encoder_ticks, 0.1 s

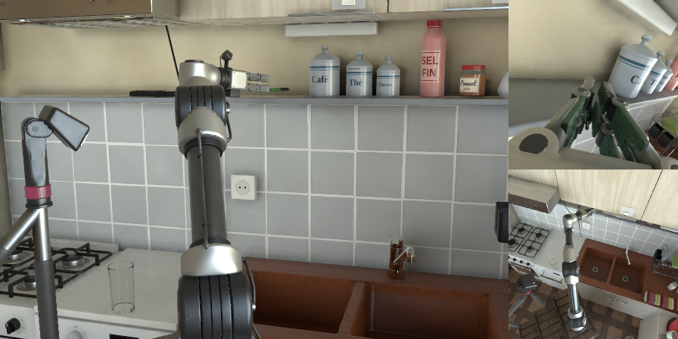R joints -70 34 63 -86 59 -86, 727 587 1410, 97 19 -12, 20 -98 0, 9. Camera -125 -977 1483, 46 87 -18, 88 -47 -2
1248,2438,2760,1066,2714,1067,9

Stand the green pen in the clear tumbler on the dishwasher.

1246,2437,2757,1068,2718,1062,4
